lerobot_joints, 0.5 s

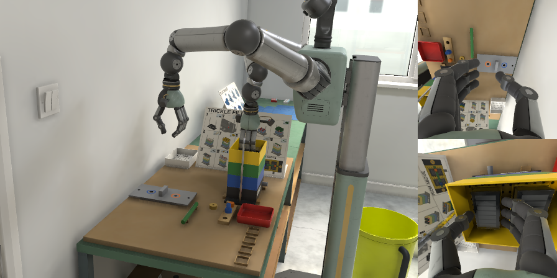R joints 115 -15 -107 114 -66 18 126, 292 74 215, -1 -16 -99, -1 99 -16, 51, tips 0 -35 144, 23 34 147, 0 34 147, -23 34 146. L joints 132 52 -131 100 -80 23 -49, 521 376 331, 1 0 -100, 100 1 1, 30, tips 0 25 145, 23 -23 147, 0 -23 147, -23 -23 146. Torso joints 773. Base. Camera 1 1704 739, 26 -92 -29, -96 -29 4
{"right_j1.pos": 114.7, "right_j2.pos": -14.7, "right_j3.pos": -107.4, "right_j4.pos": 114.3, "right_j5.pos": -66.2, "right_j6.pos": 18.4, "right_j7.pos": 126.4, "right_grip.pos": 41, "right_thumb_x.pos": 0.0, "right_thumb_y.pos": -35.0, "right_thumb_z.pos": 144.4, "right_index_x.pos": 23.0, "right_index_y.pos": 34.1, "right_index_z.pos": 146.5, "right_middle_x.pos": 0.0, "right_middle_y.pos": 33.9, "right_middle_z.pos": 146.8, "right_ring_x.pos": -23.0, "right_ring_y.pos": 33.8, "right_ring_z.pos": 146.4, "left_j1.pos": 132.4, "left_j2.pos": 52.2, "left_j3.pos": -130.9, "left_j4.pos": 100.1, "left_j5.pos": -80.1, "left_j6.pos": 22.6, "left_j7.pos": -48.6, "left_grip.pos": 24, "left_thumb_x.pos": 0.0, "left_thumb_y.pos": 24.6, "left_thumb_z.pos": 144.8, "left_index_x.pos": 23.0, "left_index_y.pos": -22.8, "left_index_z.pos": 146.6, "left_middle_x.pos": 0.0, "left_middle_y.pos": -22.8, "left_middle_z.pos": 146.6, "left_ring_x.pos": -23.0, "left_ring_y.pos": -22.7, "left_ring_z.pos": 146.4, "t1.pos": 772.5, "forward.pos": 0.0, "left.pos": 0.0, "turn_left.pos": 0.0}

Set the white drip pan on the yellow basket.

{"right_j1.pos": 117.2, "right_j2.pos": -13.3, "right_j3.pos": -104.2, "right_j4.pos": 114.8, "right_j5.pos": -67.9, "right_j6.pos": 21.5, "right_j7.pos": 126.1, "right_grip.pos": 44, "right_thumb_x.pos": 0.0, "right_thumb_y.pos": -37.8, "right_thumb_z.pos": 144.4, "right_index_x.pos": 23.0, "right_index_y.pos": 35.2, "right_index_z.pos": 146.6, "right_middle_x.pos": 0.0, "right_middle_y.pos": 35.1, "right_middle_z.pos": 146.8, "right_ring_x.pos": -23.0, "right_ring_y.pos": 35.1, "right_ring_z.pos": 146.5, "left_j1.pos": 132.4, "left_j2.pos": 52.2, "left_j3.pos": -130.9, "left_j4.pos": 100.1, "left_j5.pos": -80.1, "left_j6.pos": 22.6, "left_j7.pos": -48.7, "left_grip.pos": 24, "left_thumb_x.pos": 0.0, "left_thumb_y.pos": 24.0, "left_thumb_z.pos": 144.3, "left_index_x.pos": 23.0, "left_index_y.pos": -22.5, "left_index_z.pos": 146.7, "left_middle_x.pos": 0.0, "left_middle_y.pos": -23.4, "left_middle_z.pos": 146.7, "left_ring_x.pos": -23.0, "left_ring_y.pos": -22.5, "left_ring_z.pos": 146.6, "t1.pos": 772.4, "forward.pos": 0.1, "left.pos": 0.0, "turn_left.pos": 0.0}
